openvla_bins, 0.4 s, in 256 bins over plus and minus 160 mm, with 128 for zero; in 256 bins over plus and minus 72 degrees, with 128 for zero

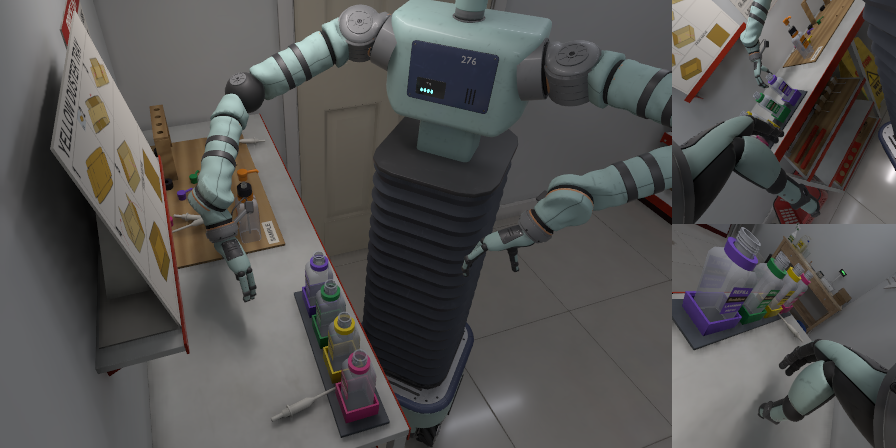R -197 132 1050, -1 76 65, 48 57 -67, 51, tips 12 8 105, 18 71 105, 3 71 106. L 306 87 972, -1 77 64, 100 -2 3, 81, tips 13 10 103, 18 -89 104, 3 -90 105. Base. Camera 879, 1 -76 -65

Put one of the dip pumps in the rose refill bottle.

129 130 126 128 128 128 161 128 128 128 128 128 128 128 128 128 129 131 127 128 128 128 255 128 128 128 128 128 128 128 128 128 176 180 128
